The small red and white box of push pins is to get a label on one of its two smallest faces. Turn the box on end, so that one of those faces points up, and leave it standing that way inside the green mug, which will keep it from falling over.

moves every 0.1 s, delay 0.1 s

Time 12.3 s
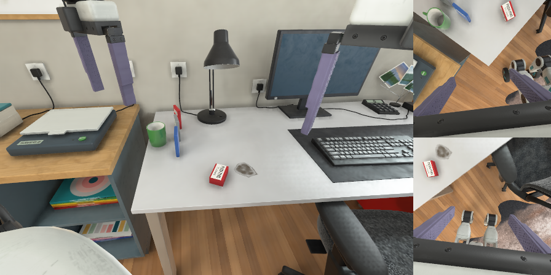C534 R554543305500600500578500437128e573488233 L446543355500600500578500437128e402489295

hold
L499502498501500499500
L498506495503499498500
L495514490505498496500
L494523484508498494500
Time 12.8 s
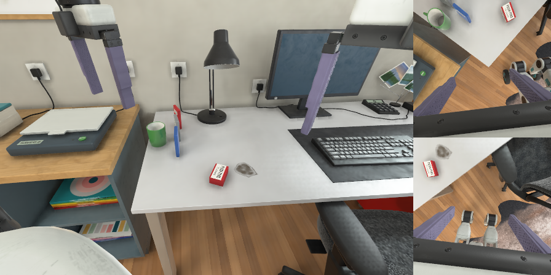C534 R553543305500600500578500437128e573488233 L445545354502600503578501438128e400491294

L493531481511498491500e463526461
L493537481513498489500e465530452
L497542485512498488500e469534453
L502547491511500486500e475538460
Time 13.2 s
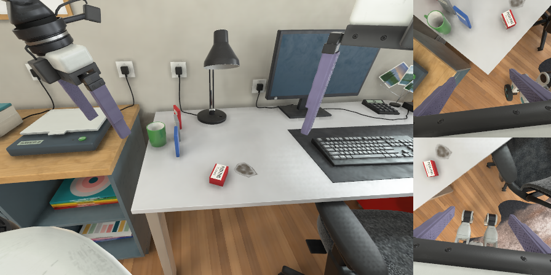C534 R554543305500600500578500437128e573488234 L442560346516596521580499440128e384502278

L509548499509501486500e481539476
L517546508506502488500e489528497
L525542516503502490500
L531536520501501493500
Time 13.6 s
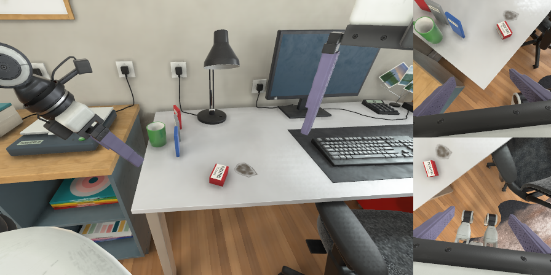C534 R554542305500600500578500437128e573488234 L448580347536588531578490438128e375518268

L536531521500500496500
L540527522500499498500
L543523521500497499500
L545520518500494500500
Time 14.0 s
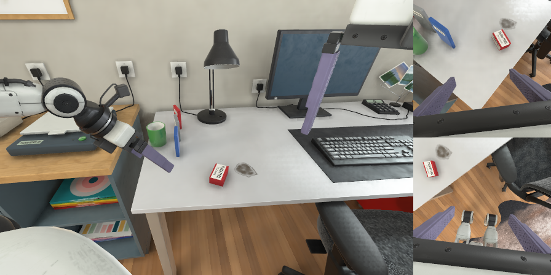C534 R554542305500600500578500437128e573488233 L464594356541585531577485438128e377521287

L546517515500493502500
L547515513501492503500
L548514510502490504500
L549512506503489505500e556566553
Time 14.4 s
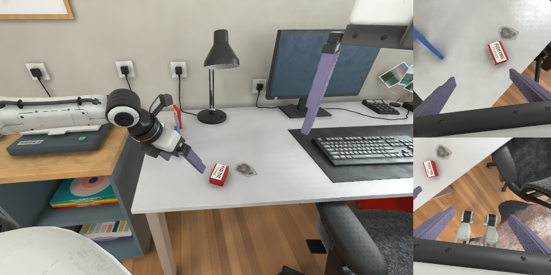C534 R554542305500600500578500437128e573488233 L485601362535587536584488446128e388538313

L546509503503488505500e564556543
L541507500504489505500e565541532
L532506498504492504500e553528520
L521503498503495503500e535516511
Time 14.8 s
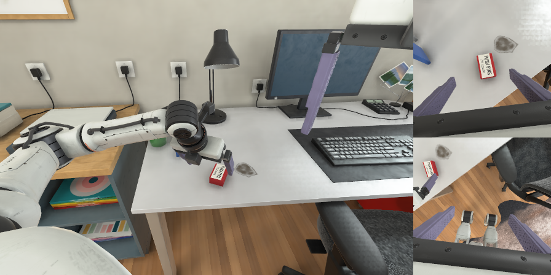C534 R554542305500600500578500437128e573488233 L505605362521587544592497461128e414563332

L511502498501497502500
hold
hold
hold
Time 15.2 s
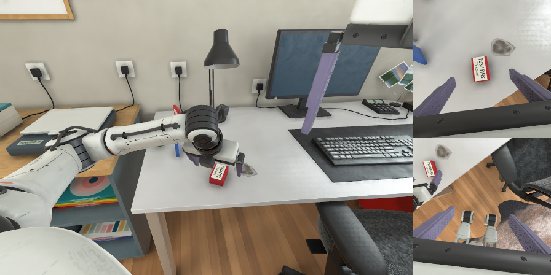C534 R554542305500600500578500437128e573488233 L509606362517587547594500465128e425567335

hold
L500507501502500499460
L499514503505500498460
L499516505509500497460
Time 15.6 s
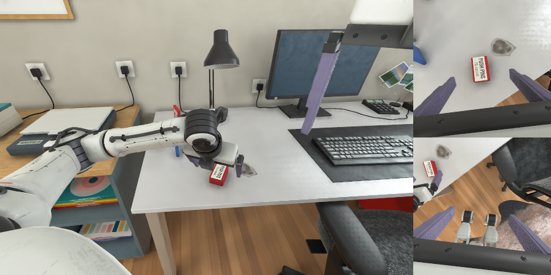C534 R554542305500600500578500437128e573488233 L509608362518585549594500465124e424568334

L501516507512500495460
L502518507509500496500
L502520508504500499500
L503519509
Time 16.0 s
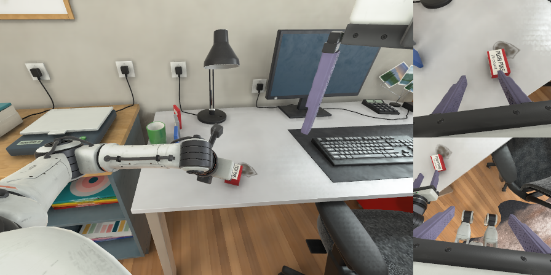C534 R554542305500600500578500437128e573488234 L509616365522577560594500465073e420571331

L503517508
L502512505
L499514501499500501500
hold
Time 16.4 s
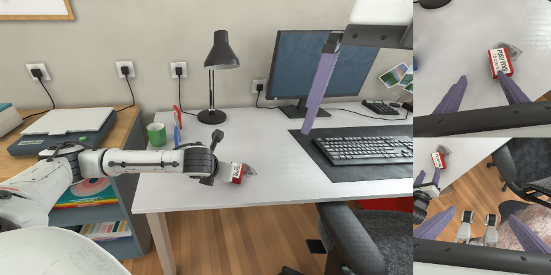C534 R554542305500600500578500437128e573488234 L511619369524575561594498465073e420573331

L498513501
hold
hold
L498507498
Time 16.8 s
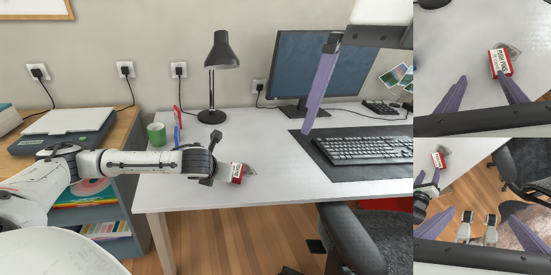C534 R554542305500600500578500437128e573488234 L511619369526575561593497464073e419573331

L500500495498499504532
L508491492498499504500
L517481493499499503500
L522484494499499503500e533501510
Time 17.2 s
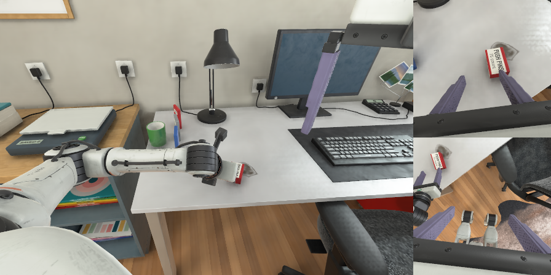C534 R554542305500600500578500437128e573488233 L513617366523577560594500465090e422574331

L524491497
L519498499499499502500
L512502500
hold
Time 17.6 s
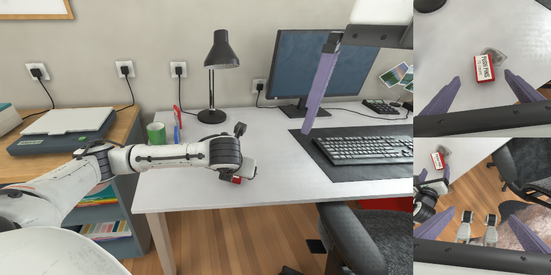C534 R554542305500600500578500437128e573488233 L522614365519578559594502467105e436575334

L501500500
hold
hold
L502501503501499498469
L503503507502499497500
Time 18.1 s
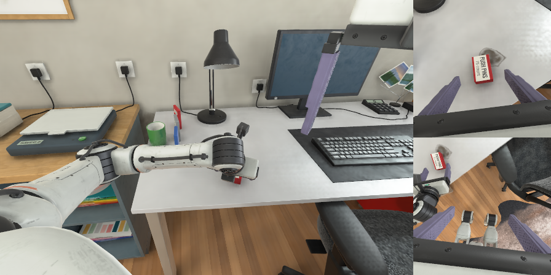C534 R554542305500600500578500437128e573488233 L523614365519578559594502467105e437576334

L504510509501499498500
L503516509
L503516508
L503514507
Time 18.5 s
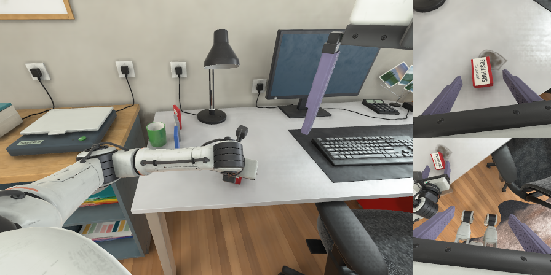C534 R554542305500600500578500437128e573488233 L524618368520577561595500468086e437577334

L502510505
L501506503
L500503501
hold
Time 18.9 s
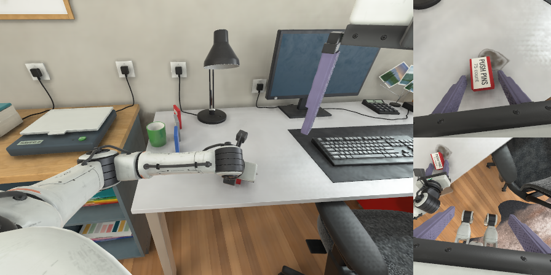C534 R554542305500600500578500437128e573488233 L525623371520577561595500468074e437579333

hold
L500500500500500500470
hold
hold
hold
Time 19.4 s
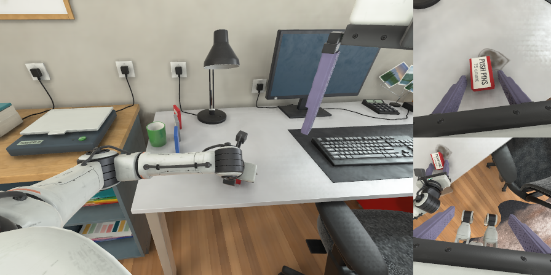C534 R554542305500600500578500437128e573488233 L525623371520577561595500468070e437579333

hold
hold
L500499500500500500492
L500493500499499499500
L501486500497498498500
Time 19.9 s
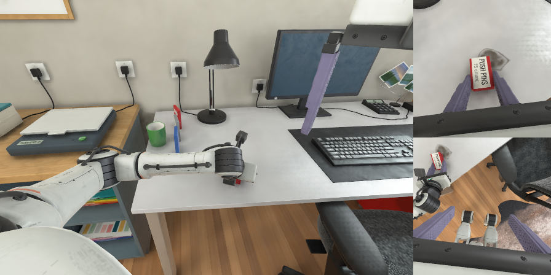C534 R554542305500600500578500437128e573488233 L525623371520577560595500468049e437579333

L501482500493495497504
L500481499488492496500
L500484500486490494500
L501489500486490494500
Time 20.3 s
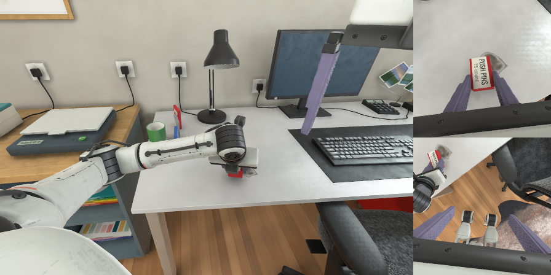C534 R554542305500600500578500437128e573488233 L526615370520584551597491478048e439577334

L501491500486490494500e506493504
L501492500486490495500
L500493500486490495500
L501494500486491494500
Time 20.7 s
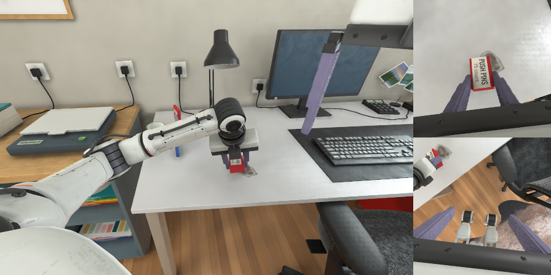C534 R554542305500600500578500437128e573488233 L526611370520592535598480496049e442574336

L500495501486490494500
L501496501486490494500
L501497500486490494500
L500498500486490494500
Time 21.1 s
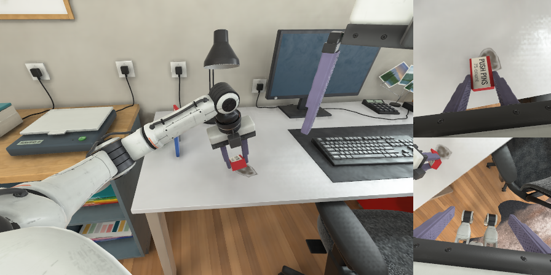C534 R554542305500600500578500437128e573488233 L526609371525595517595473517049e444573336

L500498501486490494500
L500499501486491495500
L500499501487491495500
L501499501487490494500
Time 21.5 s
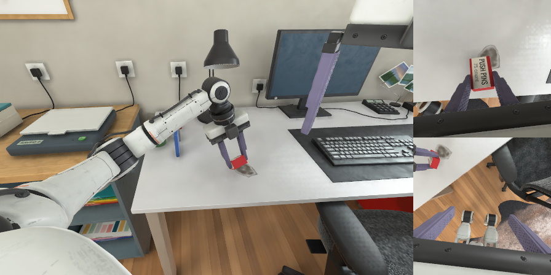C534 R554542305500600500578500437128e573488233 L526608371531595500588471537049e445574336

L501500500486490494500
L500501500486490494500
L500501501486490494500
L500502501486490494500
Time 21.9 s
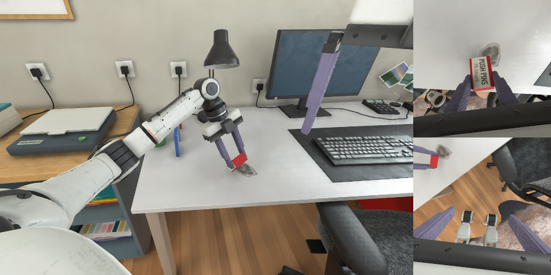C534 R554542305500600500578500437128e573488233 L526608371541590486578473556049e446575336

L500502501486490495500
L500502501486490495500
L500503501486490494500
L500504501486490494500
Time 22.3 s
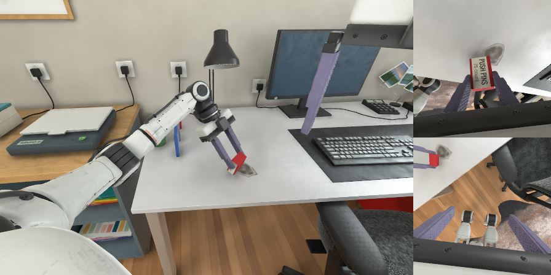C534 R554542305500600500578500437128e573488233 L526609372551582473567482572049e446577335

L499504501486490494500
L500505501486490495500
L500508502487491495500
L500510501488492495500
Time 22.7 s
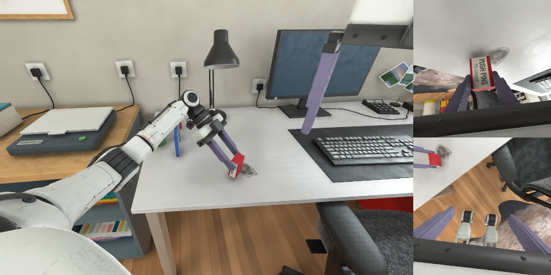C534 R554542305500600500578500437128e573488233 L526611372562570465553494584049e446580333

L499509500493495497500
L500505500
L500502500500500500500
hold
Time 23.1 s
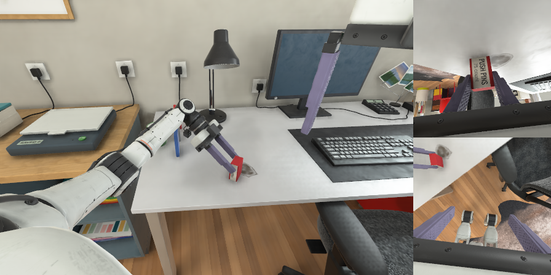C534 R554542305500600500578500437128e573488233 L526614372567564463548500588049e445582332

hold
hold
L500501500500500500517
hold
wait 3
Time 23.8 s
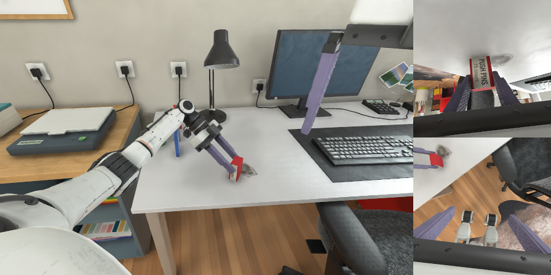C534 R554542305500600500578500437128e573488234 L526615372567564463548500588061e445582332

hold
L500499500501500500526
L500499500503503501500
L500498501505506502500
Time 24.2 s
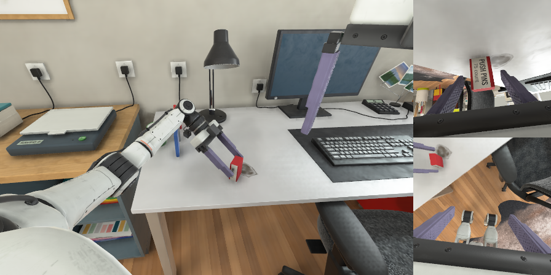C534 R554542305500600500578500437128e573488233 L526615372567565463549499587092e445582332

L501497500509510503500
L500496500511513504500
L500496500512513504500
L500496500512513504500
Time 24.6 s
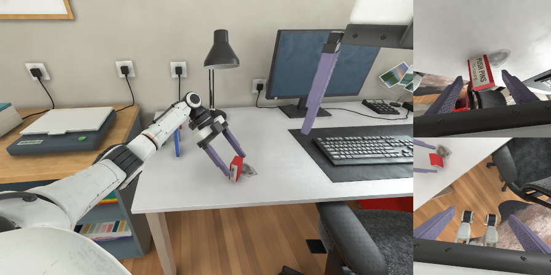C534 R554542305500600500578500437128e573488233 L526613372558573463562490577092e449578334

L500497501513514504500
L500497501513514503500
L500497500512513503500
L500497500512513504500
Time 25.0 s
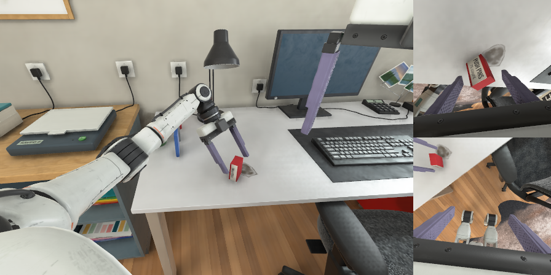C534 R554542305500600500578500437128e573488234 L526612373546582467578480560092e452574336

L500497501512513504500
L500497501512514504500
L500498500512514504500
L501498500513513504500
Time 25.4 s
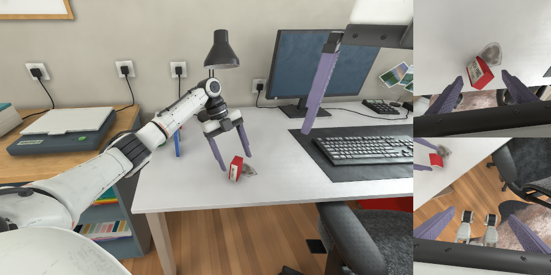C534 R554542305500600500578500437128e573488233 L526611373535590475589476538092e454571337

L500498501513513504500e498495502
L500498501512513503500
L500499501512513503500
L500500501512514504500
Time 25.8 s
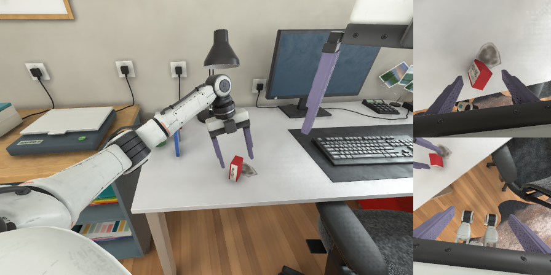C534 R554542305500600500578500437128e573488234 L526610373526596487596476514092e453570338

L500500501512514504500
L500500500512513504500
L499501500512513504500
L500501500512514504463
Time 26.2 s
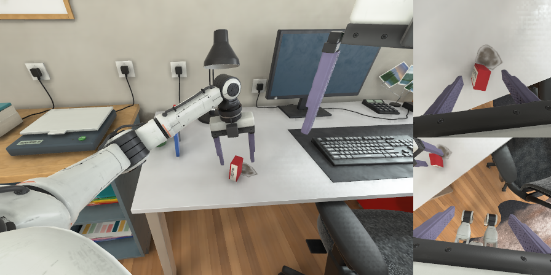C534 R554542305500600500578500437128e573488234 L526610373519598501598481489092e453569338

L500502500512514503500
L500502501512513503500
L500503501512513504500
L501502500512513504500
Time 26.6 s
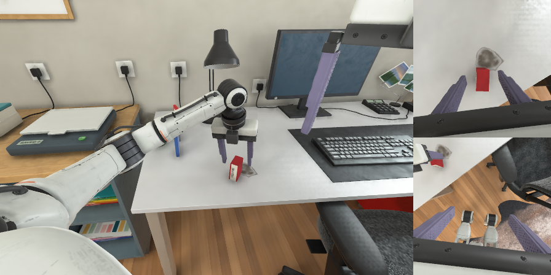C534 R554542305500600500578500437128e573488233 L526611374516597516594491466064e450570338

L500502499510510503500
L500502500507507502500
L500501500503504501500
L500501500
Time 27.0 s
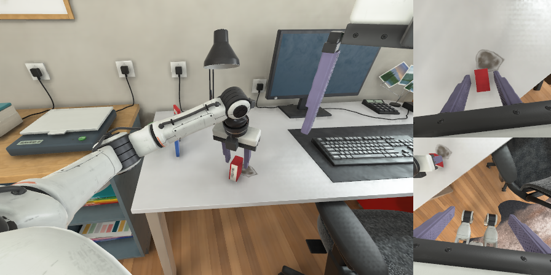C534 R554542305500600500578500437128e573488234 L527611373515595527588500452055e448570337

hold
hold
L500500500500500500469
hold
hold
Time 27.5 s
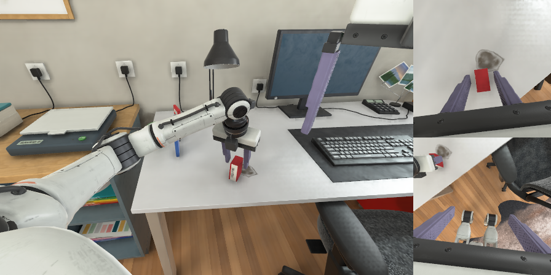C534 R554542305500600500578500437128e573488233 L526612374515595527588500452055e447571337

hold
hold
hold
L500499500
L500492500500500500492
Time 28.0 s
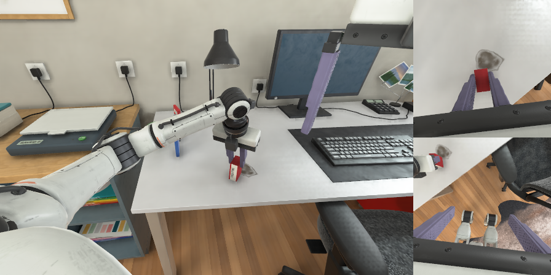C534 R554542305500600500578500437128e573488233 L526612374515595527588500452029e447571337

L498483501
L493471504
L488460508
L480458513
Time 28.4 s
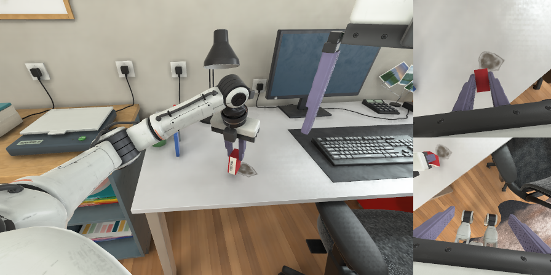C534 R554542305500600500578500437128e573488233 L524602375515595527588500452029e448568338

L473461517e486477505
L468465521e479474504
L465469523e477475502
L463474524e478480500
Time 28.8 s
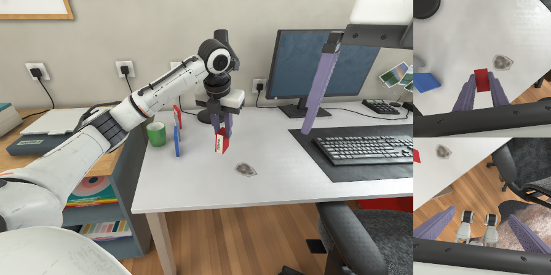C534 R554542305500600500578500437128e573488233 L512585383515595527588500452029e442558341

L461477525
L459481526
L459484527
L458488527
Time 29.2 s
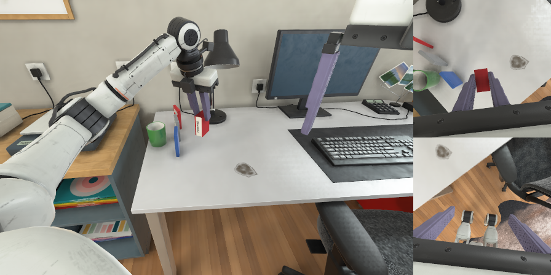C534 R554543305500600500578500437128e573488233 L495576394515595527588500452029e432551340

L457490528
L457492528
L457496528
L457499528
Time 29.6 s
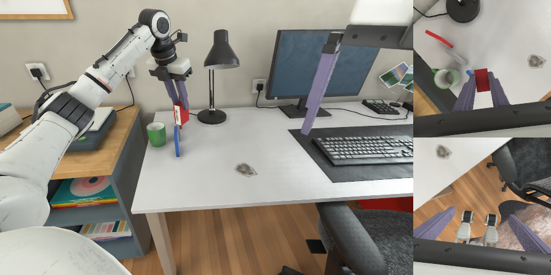C534 R554543305500600500578500437128e573488233 L476572407515595526588499452029e426547339

L456503528
L457507528
L459512527
L466518523
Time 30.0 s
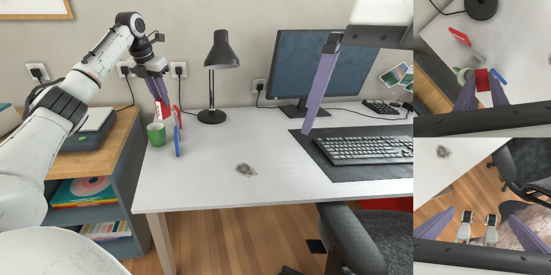C534 R554543305500600500578500437128e573488233 L456574420516595526588499452029e425544338

L475522517
L486520510
L494515505
hold
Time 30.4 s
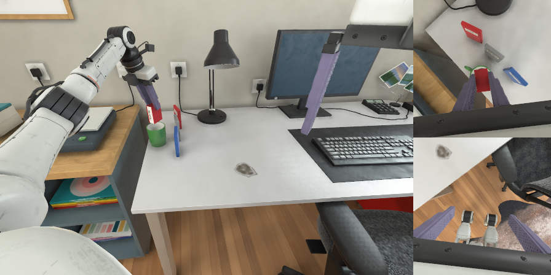C534 R554543305500600500578500437128e573488233 L447583426515595527588500452029e425545338

L500502500
hold
hold
L499505502
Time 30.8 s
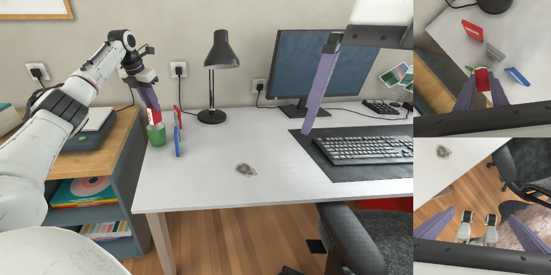C534 R554543305500600500578500437128e573488233 L447584426515595527588500452029e424546338

L498511503
L499520503
L499527501
L499531500e490511496
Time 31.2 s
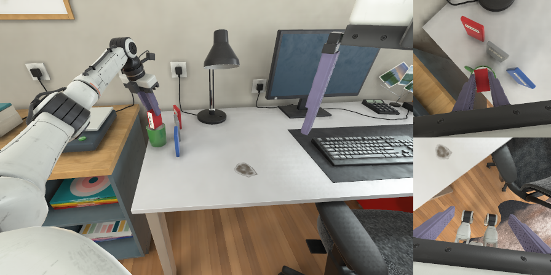C534 R554543305500600500578500437128e573488233 L446591427515595527588500452029e424548338

L499531500
L500529500
L501526500
L500521500
